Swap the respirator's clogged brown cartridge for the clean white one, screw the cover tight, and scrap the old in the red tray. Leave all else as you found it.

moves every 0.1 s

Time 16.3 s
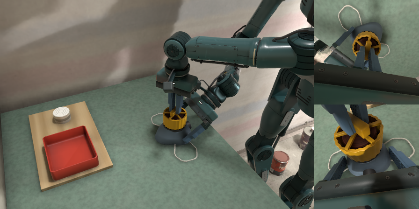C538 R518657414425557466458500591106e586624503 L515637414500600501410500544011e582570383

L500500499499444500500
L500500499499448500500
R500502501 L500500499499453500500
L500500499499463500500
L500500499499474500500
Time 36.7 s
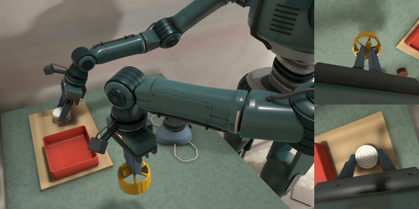C538 R421655431455588484467500594055e510601477 L487625348500600500437500578011e556564320

hold
hold
R500486500500500500490
R500470499500500500490
R503455497500500501490
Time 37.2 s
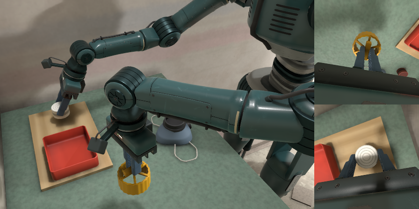C538 R421647431455588484467500594054e509600478 L487625348500600500437500578011e556564320

R511452492
R526462478500498500500
R541479465500497499500
R551492457500497499500
R554497455500497500500
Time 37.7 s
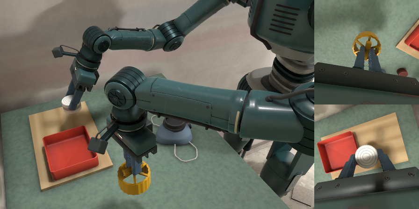C538 R439633416455588483464500593054e512604478 L487625348500600500437500578011e556564320

R554500455500496500500e515514486
R554500455500496499500
R552500456500497499500
R548501459500497500500
R535505471
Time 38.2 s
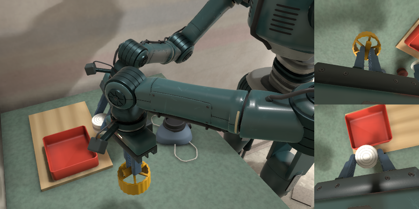C538 R465633394456588480458499591054e520610468 L487625348500600500437500578011e556564320

R521509483500498500500
R509507493
hold
hold
hold
B499500500
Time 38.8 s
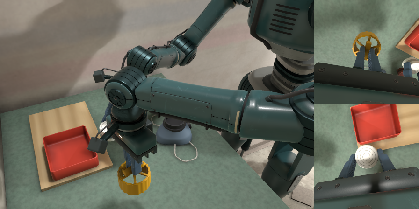C538 R469635391456588480457500590054e523612466 L487625348500600500437500578011e556564320

B492499500
B480498500
B465496500
B453494500
B444493500
